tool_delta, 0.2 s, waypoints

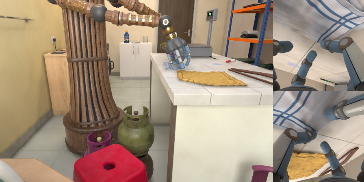R 297 211 1179, 44 90 -7, 88 -44 -19, 21, tips 0 -20 179, 146 0 157, 0 20 179, -146 0 157. L 319 213 1389, 40 91 0, -88 39 27, 21, tips 0 20 179, 146 0 158, 0 -20 179, -146 0 158. Camera 1072, 0 31 95, 100 0 0

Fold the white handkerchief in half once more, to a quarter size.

R500506486500500500499t500500500i500500500m500501500r500500500 L499494486500500500501t500500501i500500500m500500500r499500500
